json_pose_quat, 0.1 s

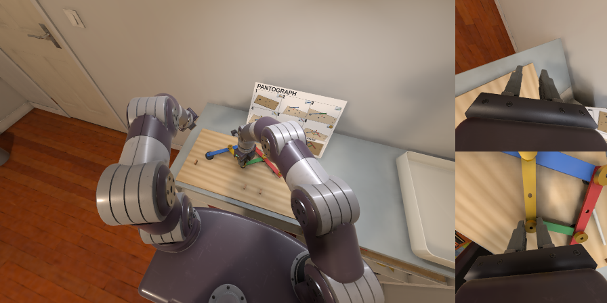R 455 98 56, 0 0 -100, 89 -47 0, 23. L 512 388 176, 56 24 -79, 77 -50 40, 36. Base. Head 19 57. Camera 9 25 837, 51 18 -84, 33 -95 0
{"right": {"position": [0.455, 0.098, 0.056], "rotation": [0.001, -0.856, -0.517, 0.000], "gripper": 0.023}, "left": {"position": [0.512, 0.388, 0.176], "rotation": [0.047, 0.804, 0.498, 0.320], "gripper": 0.036}, "base": [0.000, 0.000, 0.000], "head": [0.332, 0.996]}

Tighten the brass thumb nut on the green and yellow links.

{"right": {"position": [0.454, 0.098, 0.056], "rotation": [-0.001, -0.867, -0.498, -0.002], "gripper": 0.038}}
